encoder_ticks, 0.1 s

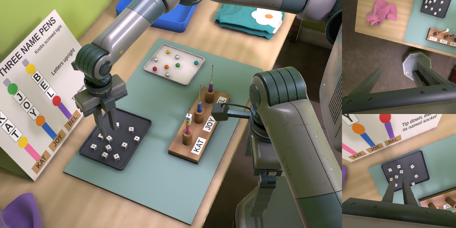R joints 100 5 -111 62 -70 78 -75, 717 5 103, -2 0 -100, -78 -62 1, 24. L joints 132 62 -94 133 127 -101 73, 364 300 332, 0 0 -100, 0 -100 0, 128. Torso joints 625. Base. Camera 513 771 1098, 2 -64 -77, -100 -3 0
3189,2102,790,2752,1246,2937,1193,24,3549,2758,982,3560,3495,901,2884,128,625,0,0,2048

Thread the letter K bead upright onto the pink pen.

3149,2082,764,2712,1232,2896,1202,24,3549,2758,982,3561,3496,902,2885,128,625,0,0,2048
